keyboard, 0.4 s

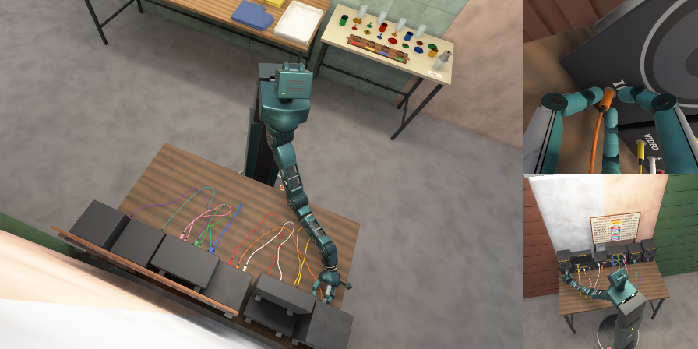R 411 1319 63, -36 29 -88, -86 -48 20, 23, tips 0 -20 153, 17 10 152, -17 10 152. Base. Camera 1374, 10 88 47, 99 -11 0

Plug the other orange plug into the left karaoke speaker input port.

> d10 r40 w46 i2 e2 l1 z19 thumb 0 -9 0 index 8 5 0 middle -7 4 0
